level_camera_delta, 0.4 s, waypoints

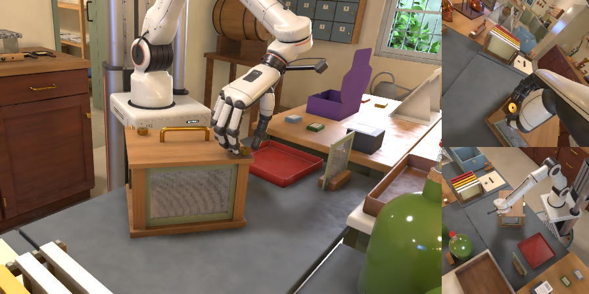R 86 330 830, 0 100 1, -82 0 -58, 42, tips 21 34 177, 30 98 178, 5 98 177, -18 99 173, -39 102 155. Base. Camera 1282, 3 38 92, 100 -8 0

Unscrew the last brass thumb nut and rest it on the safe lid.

R499501500502598501499l500500500 B500500500
